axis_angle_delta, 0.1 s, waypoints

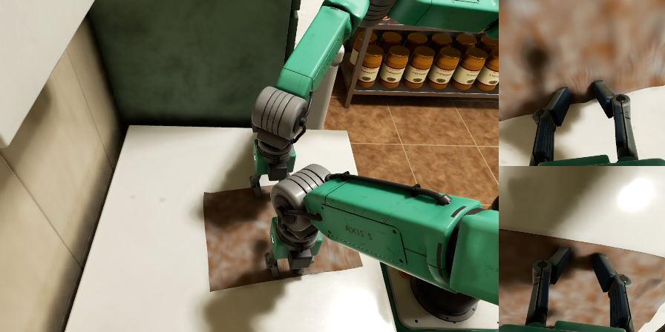R 573 -13 863, 0 0 -100, -99 -14 0, 33. L 545 161 863, 0 0 -100, -99 -14 0, 32. Base. Camera 632 463 1491, -2 -65 -76, -100 -1 3

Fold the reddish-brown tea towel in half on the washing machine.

right position: 0.1 0.0 -0.4; rotation: 0.27 0.06 -0.96 0.9; gripper: 2.3
left position: 0.0 0.0 -0.3; rotation: -0.32 0.93 -0.17 0.3; gripper: 2.4
base: 0.0 0.1 0.0
